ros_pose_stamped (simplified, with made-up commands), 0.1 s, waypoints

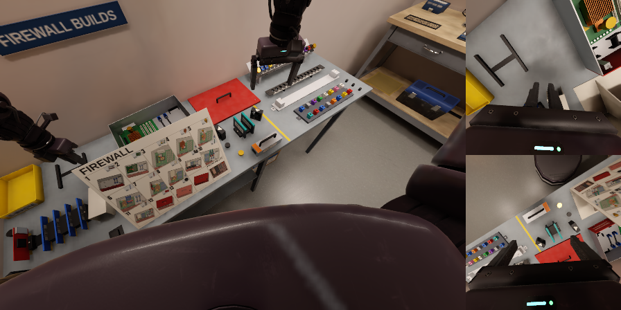R 536 -202 339, 0 0 -100, 0 100 0, 110. L 485 516 133, 0 0 -100, -20 -98 0, 18. Base. Camera 122 -9 665, 48 -8 -87, -17 -99 0
right_pose: {position: {x: 0.5358, y: -0.2023, z: 0.3391}, orientation: {x: 0.000, y: -1.000, z: 0.000, w: 0.001}}
right_gripper: {position: 0.1100}
left_pose: {position: {x: 0.4847, y: 0.5158, z: 0.1325}, orientation: {x: 0.995, y: -0.101, z: 0.002, w: 0.001}}
left_gripper: {position: 0.0176}
base: {forward: 0.0000, left: 0.0000, turn_left: 0.000}

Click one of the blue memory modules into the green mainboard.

right_pose: {position: {x: 0.5365, y: -0.2033, z: 0.3383}, orientation: {x: 0.000, y: -1.000, z: 0.000, w: 0.000}}
left_pose: {position: {x: 0.4561, y: 0.5588, z: 0.1328}, orientation: {x: 0.994, y: 0.107, z: 0.002, w: 0.000}}
base: {forward: -0.0001, left: 0.0001, turn_left: 0.001}
